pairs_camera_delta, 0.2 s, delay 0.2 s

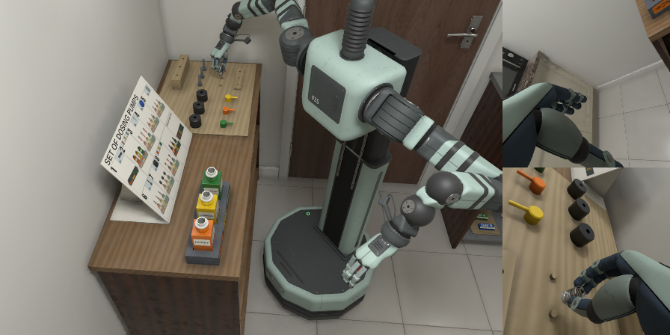R -131 -430 1771, -1 68 73, -70 52 -49, 12, tips 13 28 104, 20 52 105, 5 53 105, -9 36 47. L 264 240 974, -1 69 72, 87 -35 35, 81, tips 13 10 103, 18 -89 104, 3 -89 105, -11 -90 102. Base. Camera 1067, 0 -69 -73

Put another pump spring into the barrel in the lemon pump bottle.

R: position x=-10 y=+46 z=-85 rotation rx=-0.1 ry=-4.5 rz=-5.4 grip=-12 thumb thumb_x=+2 thumb_y=+10 thumb_z=-2 index index_x=-1 index_y=-5 index_z=-1 middle middle_x=+0 middle_y=-4 middle_z=-2 ring ring_x=+0 ring_y=+0 ring_z=+0 | L: position x=+0 y=+1 z=+0 rotation rx=+0.1 ry=+0.0 rz=+0.0 | base forward=+0 left=+0 turn_left=+0.0
